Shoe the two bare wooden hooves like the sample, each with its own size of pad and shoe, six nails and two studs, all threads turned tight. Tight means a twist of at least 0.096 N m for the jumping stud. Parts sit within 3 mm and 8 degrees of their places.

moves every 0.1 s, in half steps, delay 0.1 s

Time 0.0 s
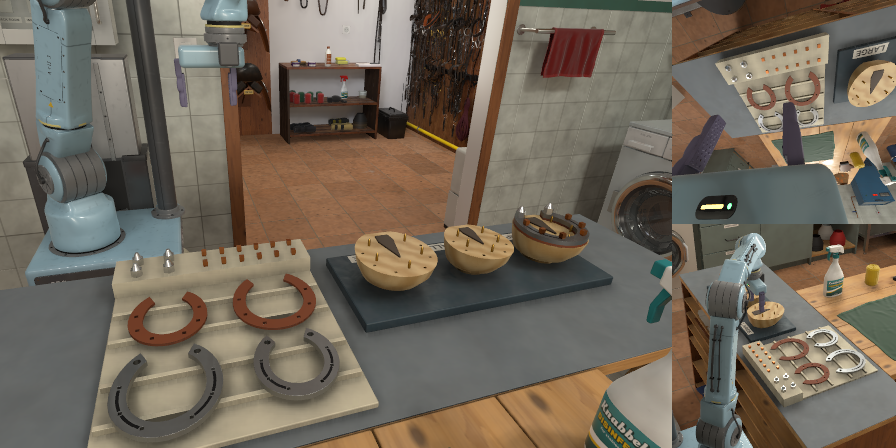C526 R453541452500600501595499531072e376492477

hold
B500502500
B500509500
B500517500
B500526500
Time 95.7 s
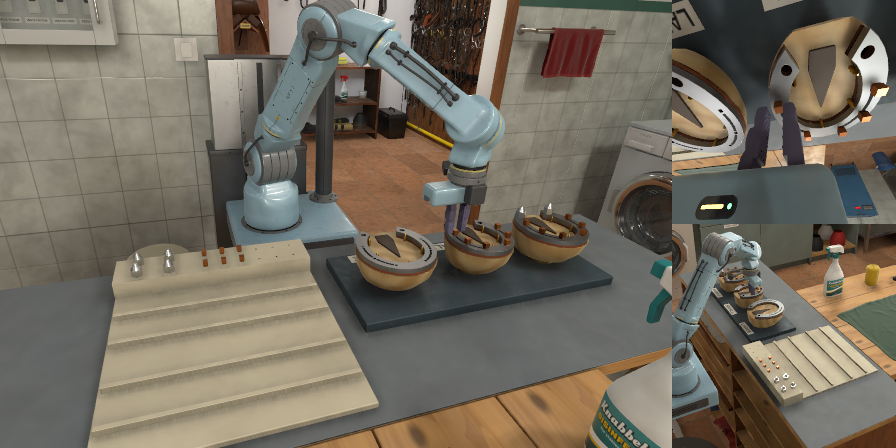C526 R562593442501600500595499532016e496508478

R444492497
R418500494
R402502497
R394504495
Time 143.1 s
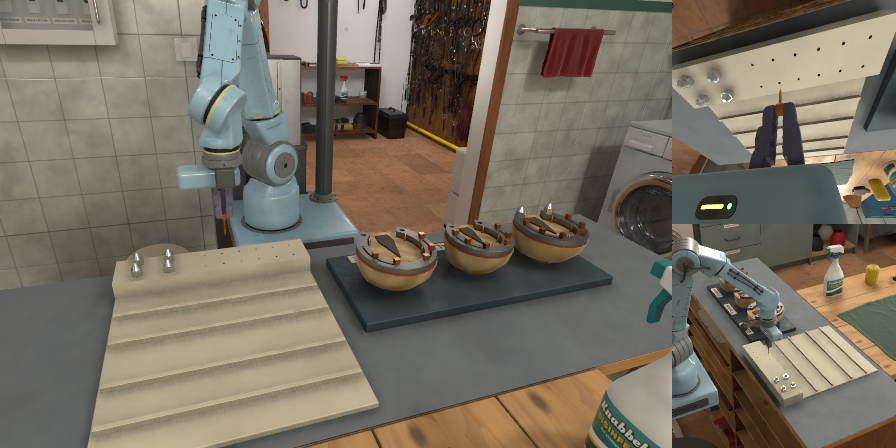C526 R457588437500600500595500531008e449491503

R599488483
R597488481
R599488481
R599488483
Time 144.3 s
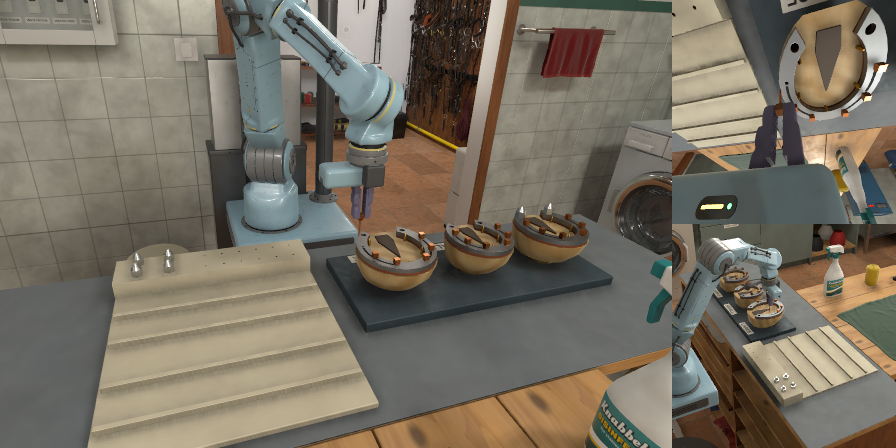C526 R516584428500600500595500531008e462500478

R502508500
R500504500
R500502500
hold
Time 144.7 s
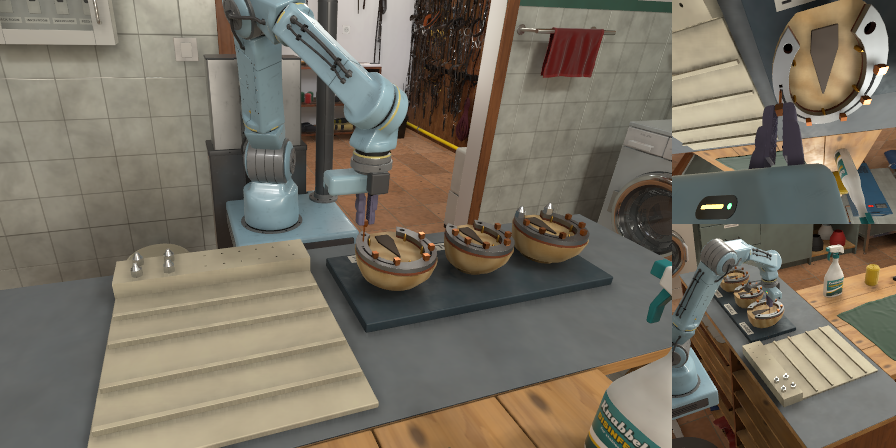C526 R516585427500600500595500531008e462501477

hold
hold
R500502502500500498500
R498506504502500496500
R498508500
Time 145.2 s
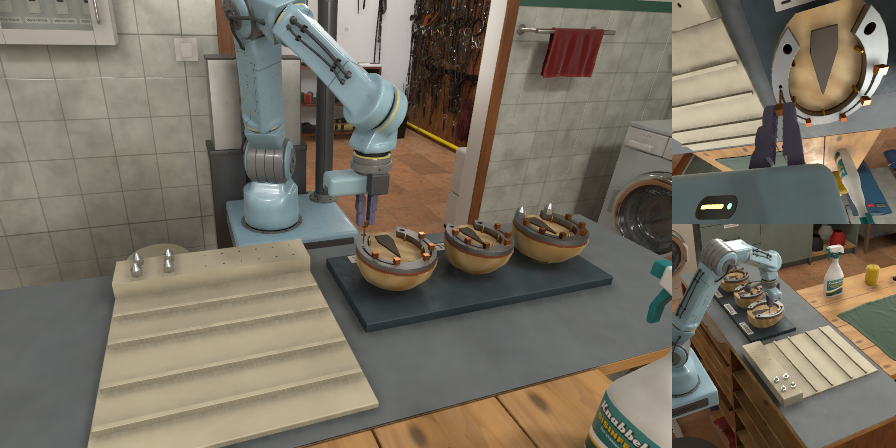C526 R516586428501600501595498531008e461500477

R500510496502498500500
R502510498
R500512500500500500500
R500524502
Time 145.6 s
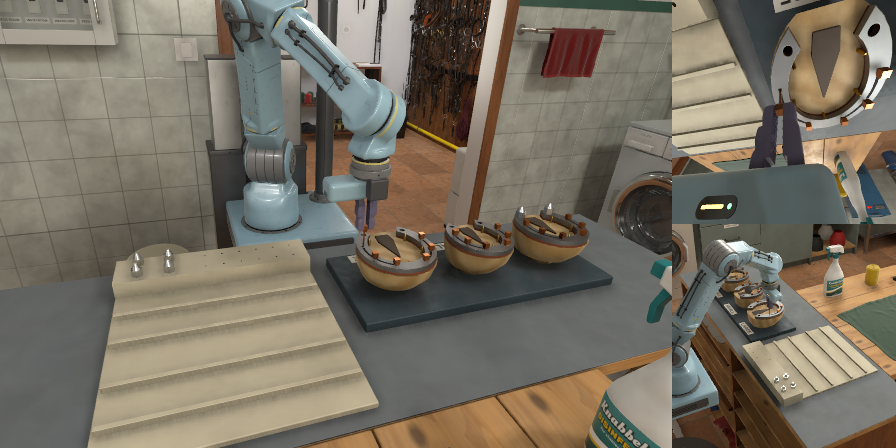C526 R516588427501600502595498532008e461501475

R500536500
R500536500
R500526500
hold
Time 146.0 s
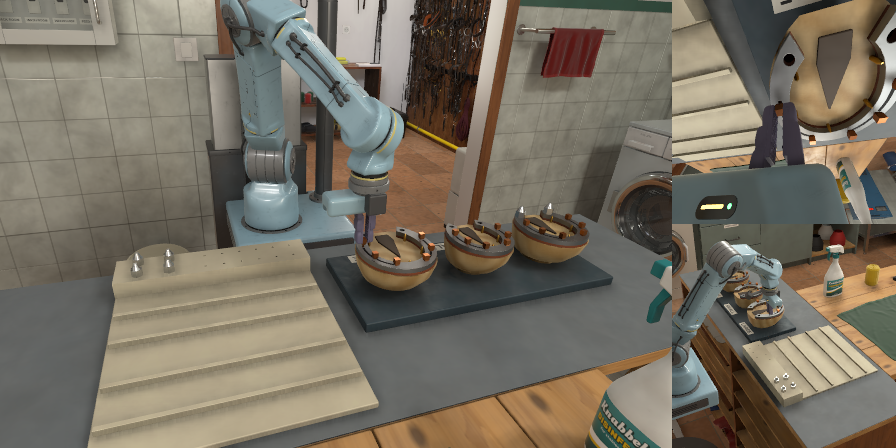C526 R516595427502600502595498532008e462503472

hold
R500502500
hold
R500502500500500500510
R500502500500500500508
hold
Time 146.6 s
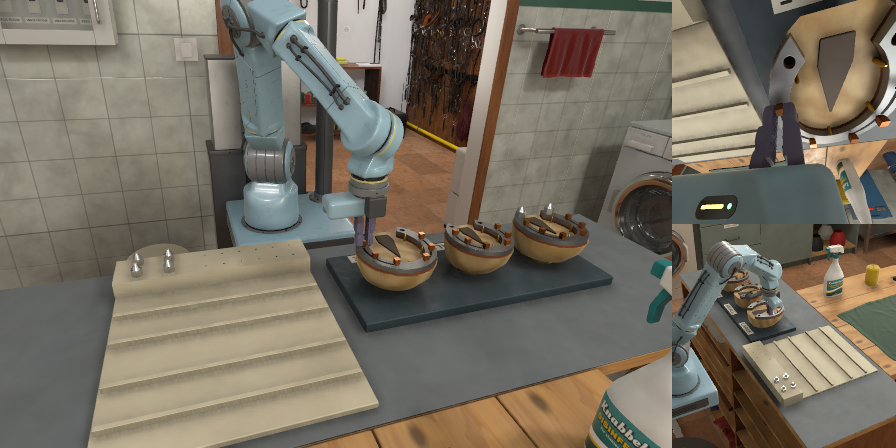C526 R516596427501600501595498532012e462503472

hold
R500498500
R502496500
R504492502
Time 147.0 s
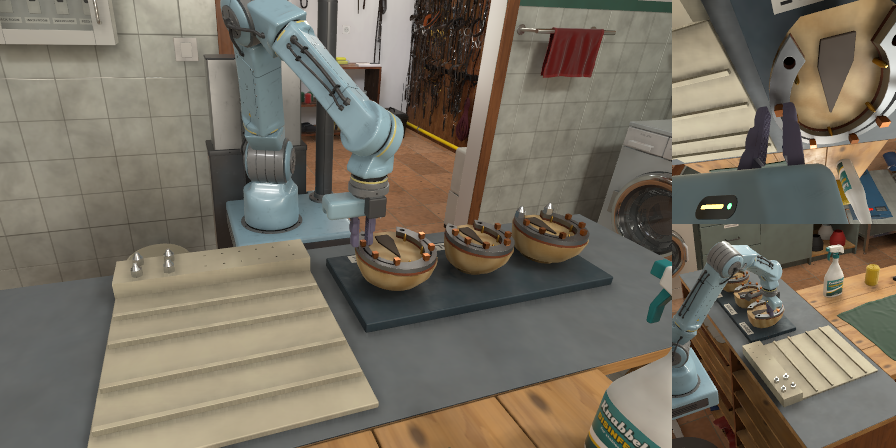C526 R516595427502600501595498532016e462503472

R502480502
R496472500500498500510
R470478499500490500500
R444492501500482500500
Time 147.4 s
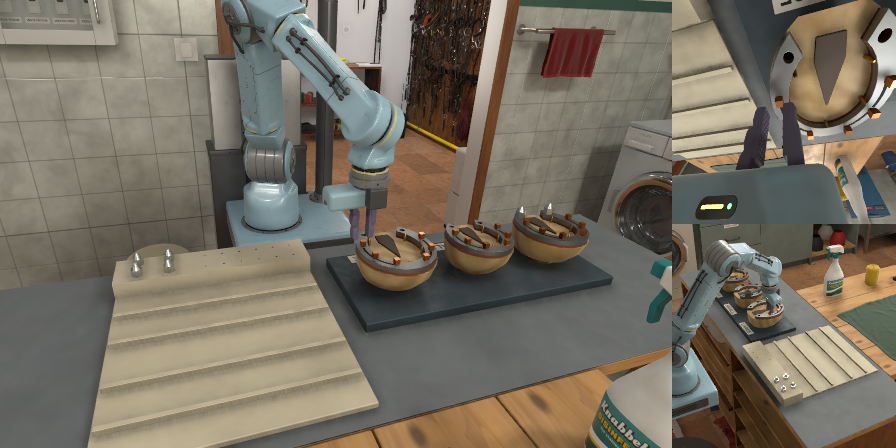C526 R514591428501600501594498535026e461501475

R424500502500476500500e455488522
R414506500500472500500
R402510501500468500500
R396514503498466502500
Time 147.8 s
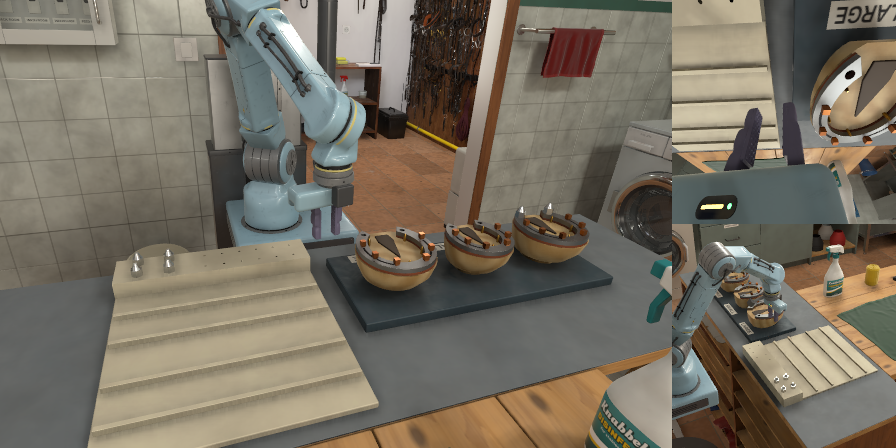C526 R496592428501600502584498554026e451499481

R394514503498464502500
R394514501500464500500
R390516501500464500500e445502521
R392514501500464500500e445504521
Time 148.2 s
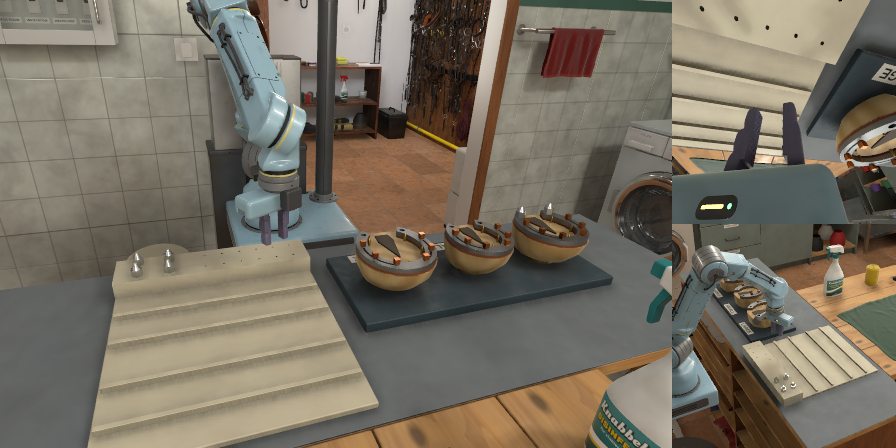C526 R472595428501600501567499574026e440498486

R390514503500464502500e445506521
R394516501498464502500
R392516501498464500500
R392516501500464500500
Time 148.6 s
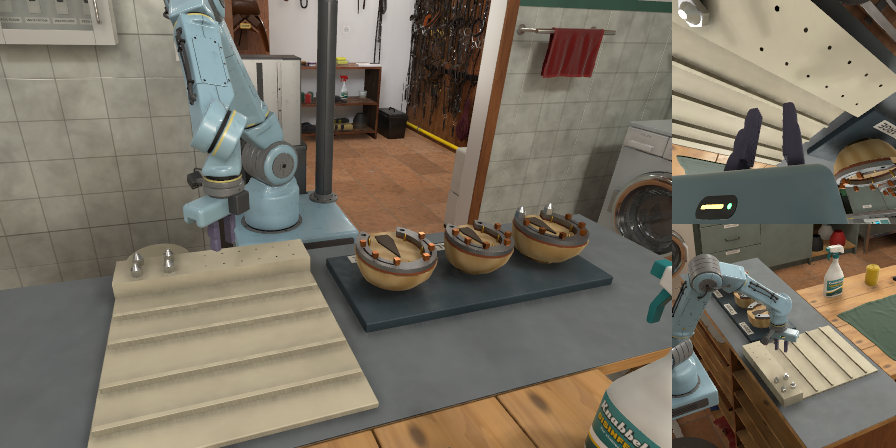C526 R448599428501600500544500590026e428500490

R394514503500464502500
R402514503498468502500
R436516501498480500500
R468516500500490500500
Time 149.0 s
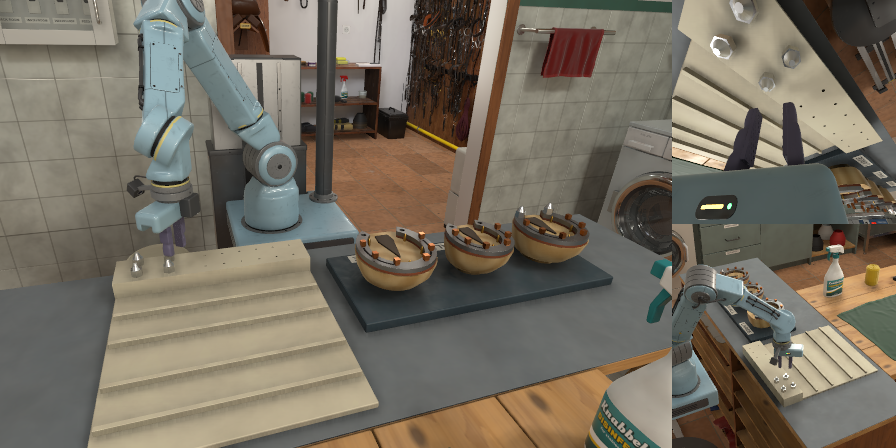C526 R428602428500600500523500597026e417503493

R490512498
R498504500500498500500
R500502500
hold
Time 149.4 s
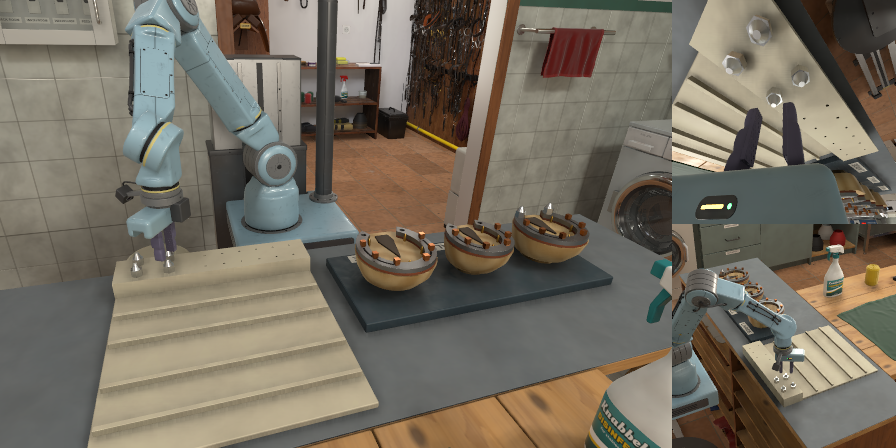C526 R427604428500600500521500598026e416504493

hold
R500500500
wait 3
Re522490495
Re538484492
Re540486492
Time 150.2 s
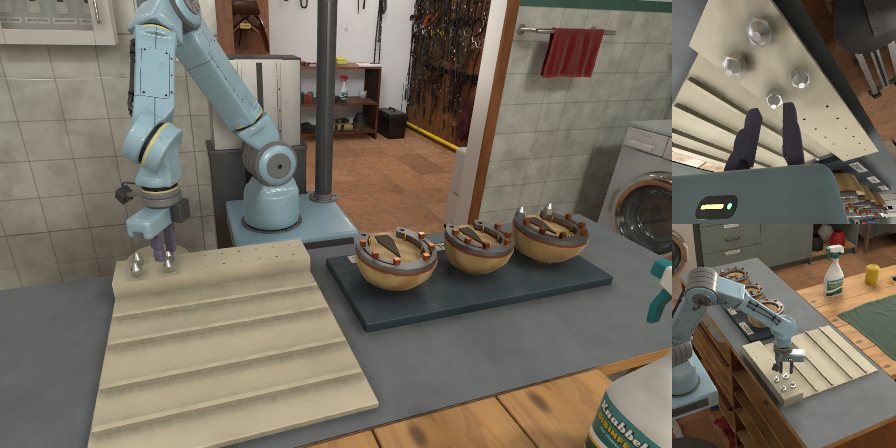C526 R427604428500600500521500598026e420502492

Re536488492
Re536488490
Re536490490
Re534492492
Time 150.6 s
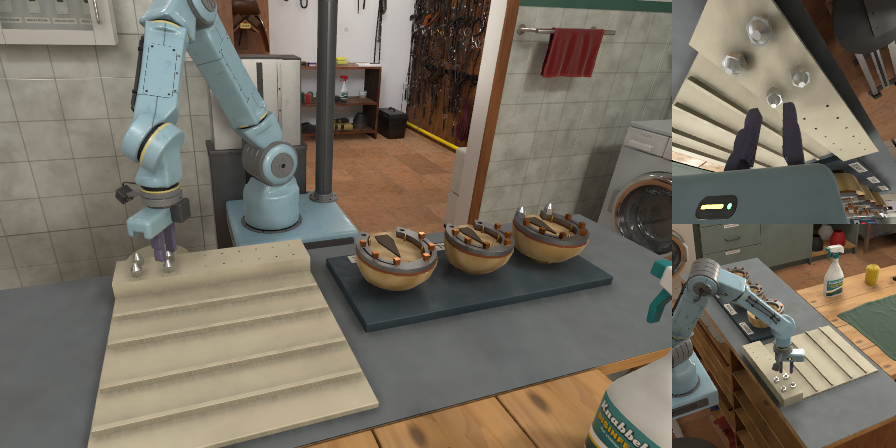C526 R427604428501600500521500598026e428500490

Re532494492
Re532494490
Re530496491
R500500502502500502500e530496491
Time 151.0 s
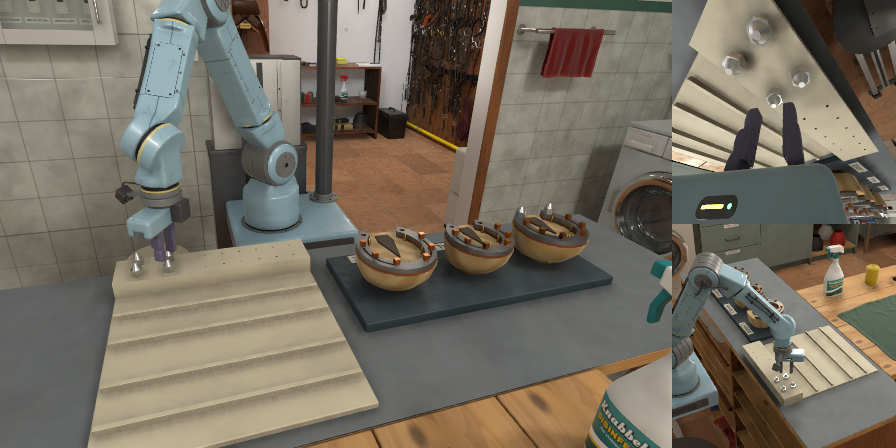C526 R427604428501600500521500598026e435499488

Re528496491
R500500500e526498493
Re518500495
hold
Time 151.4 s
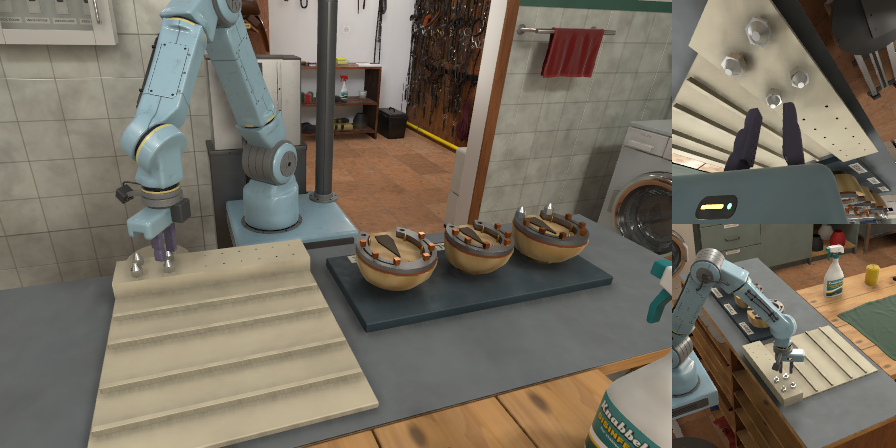C526 R427604428500600500521500598026e440498486

hold
R502516500
R502532498500498500500
R502532496
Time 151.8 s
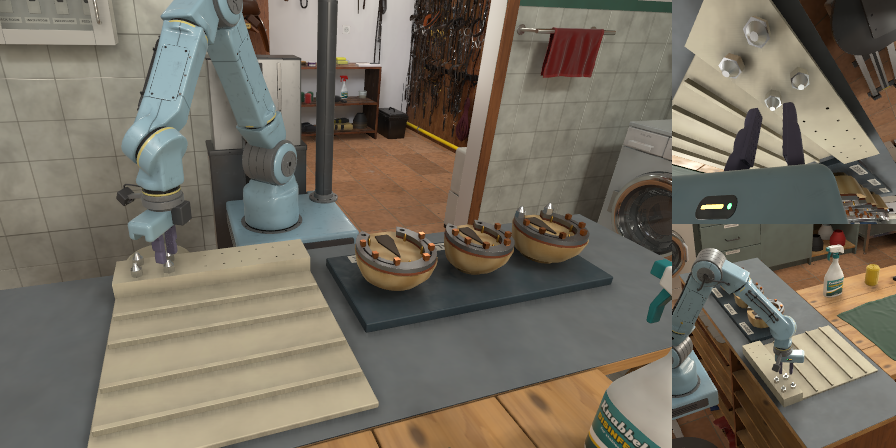C526 R427607428500600500520500598026e439499484

R500522498498500500474
R500512498
R498504496
R500500496
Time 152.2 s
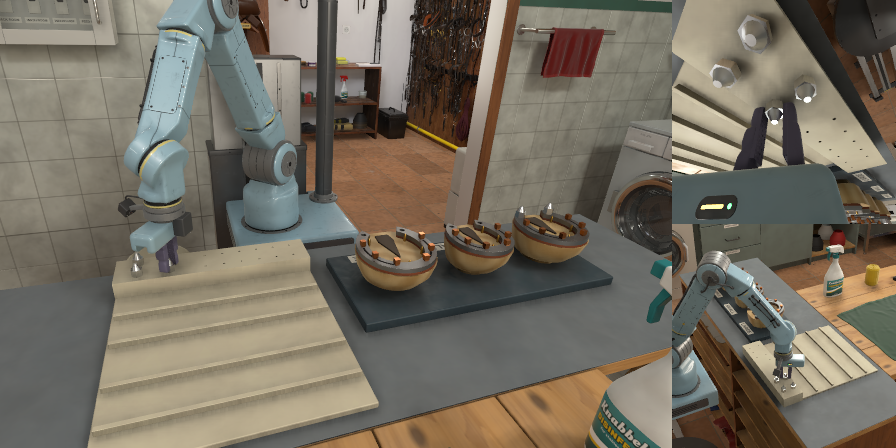C526 R427610427500600500520500598018e438500482

hold
hold
hold
R500474500
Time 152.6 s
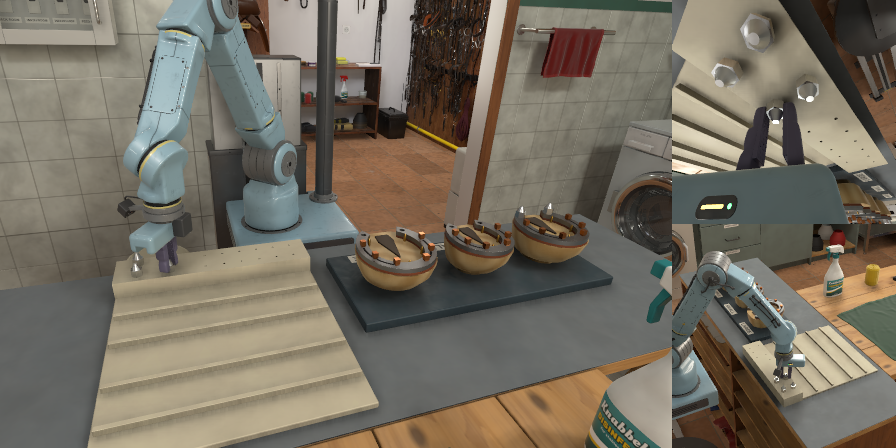C526 R427610427500600500520500598017e438501482

R506450502
R536444508500496500500
R571454513502492500500
R593466518502488500500
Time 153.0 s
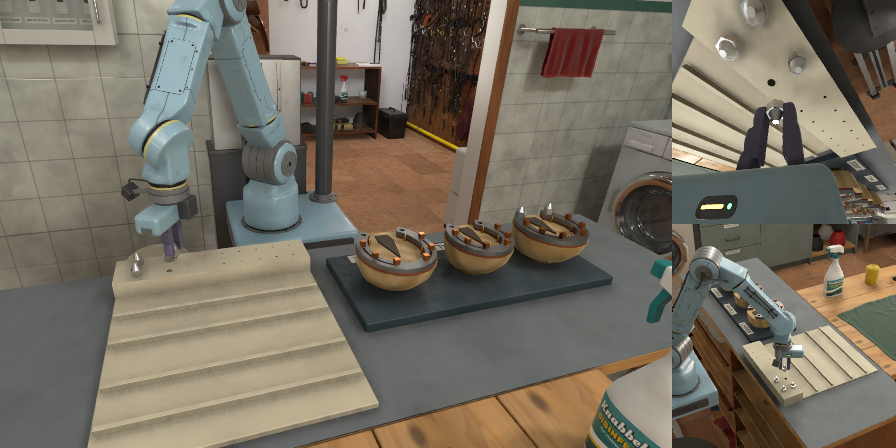C526 R435599428500600500517500598017e444496490

R599480519500488500500
R605486521500488500500
R603486521500488500500
R605486521500488498500
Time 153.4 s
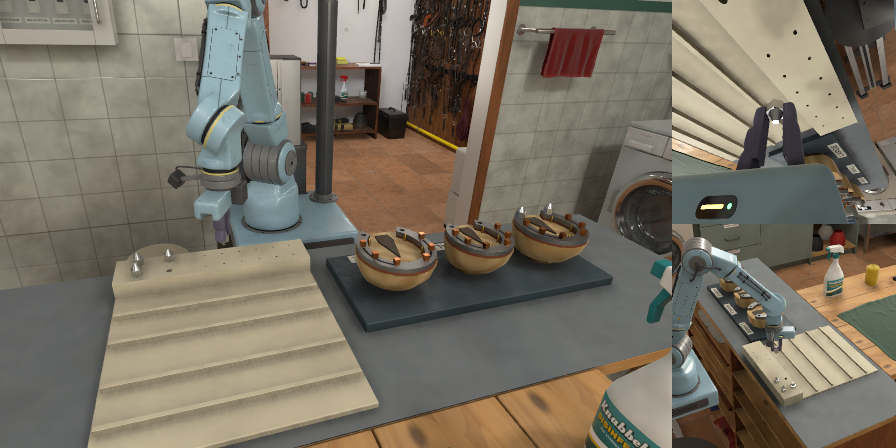C526 R458596433499600500508500600017e453493496

R603486519500488498500
R603486519500488500500
R603486521500490500500
R607486521500488498500
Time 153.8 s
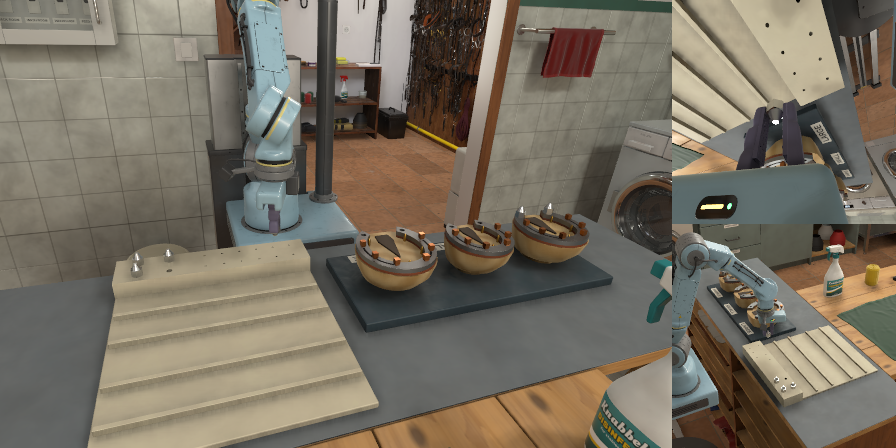C526 R481592438500600500499500600017e460492499

R605486519500488498500
R605486521500488500500
R603486521500488500500
R603490521500488500500
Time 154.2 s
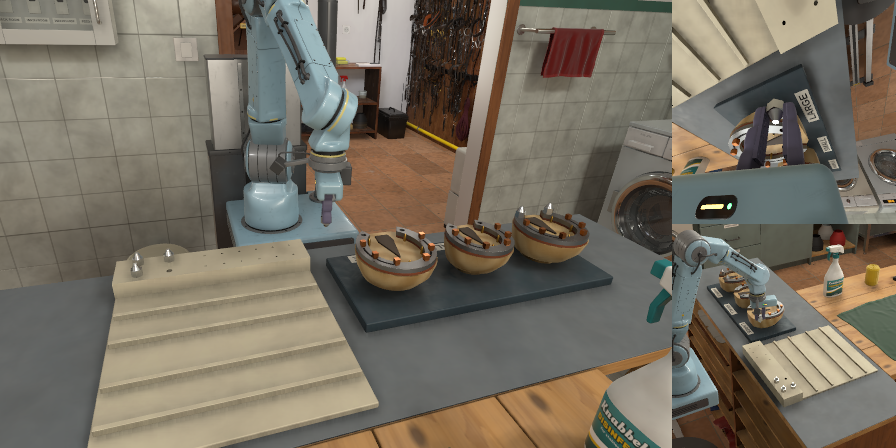C526 R504589443500600500490500599017e465492498

R603492519500488500500
R603496521500488498500
R603498521500488498500
R605500521500488500500
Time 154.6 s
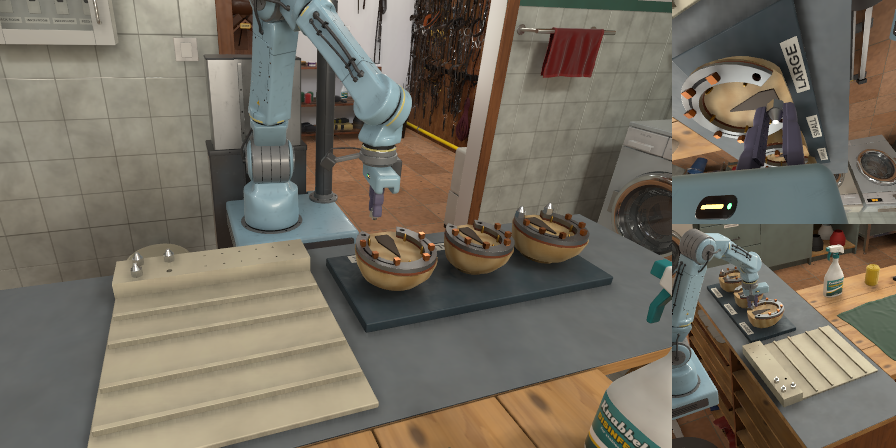C526 R526588448500600500480500598017e473495492

R607500521500488500500
R603500521500490498500
R603500521500490498500
R605500521500488500500
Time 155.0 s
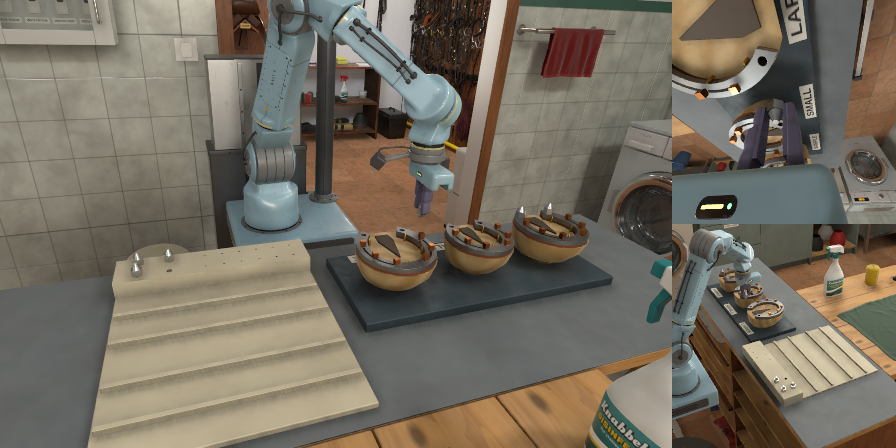C526 R550588453500600500472500596017e485500485

R605500521500486500500
R603502521500488500500
R593502518500490500500
R561510511500492498500
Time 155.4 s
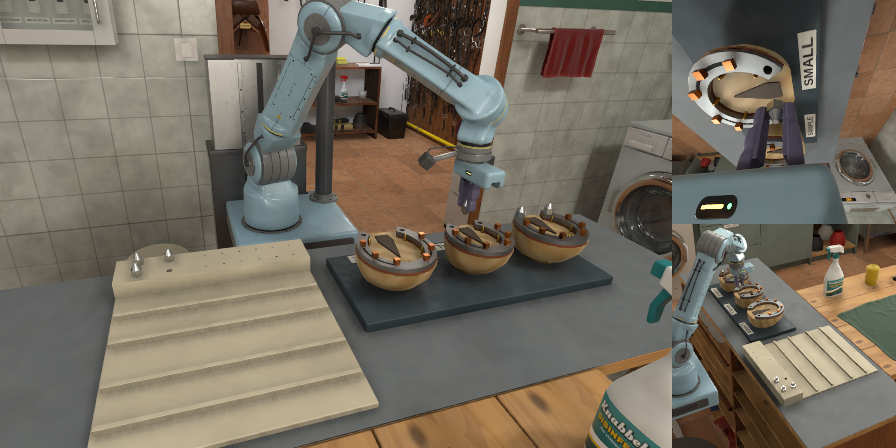C526 R572588458500600500463500593017e500508480

R530518507
R510516502
R506510502
hold
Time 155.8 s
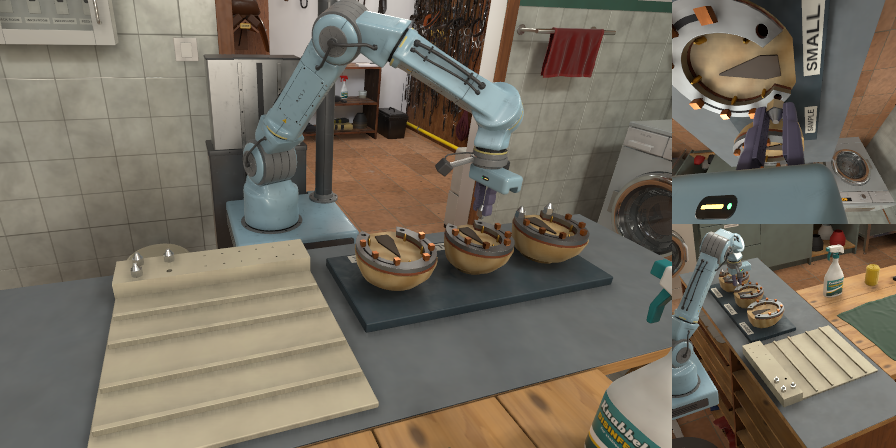C526 R576591459500600500462500592017e503511479

hold
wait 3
R498504500502500502500
R498510500504500502500
R500510498
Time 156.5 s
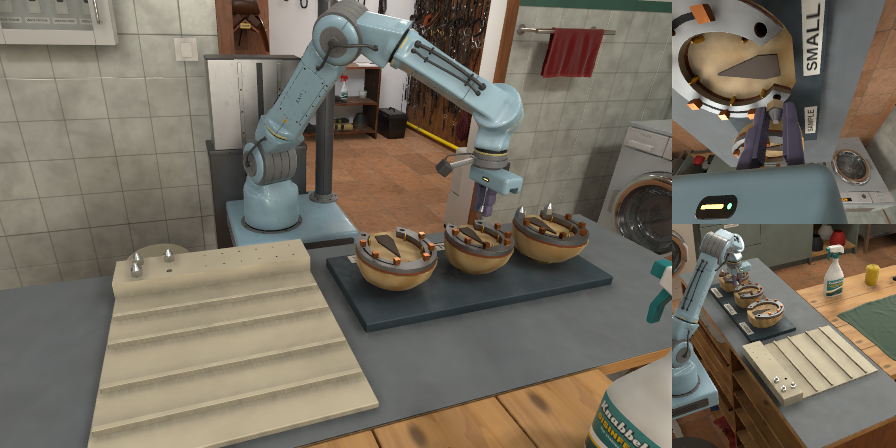C526 R576592459500600501462499592017e504511479

R500508500
R500506500
R500506500
hold
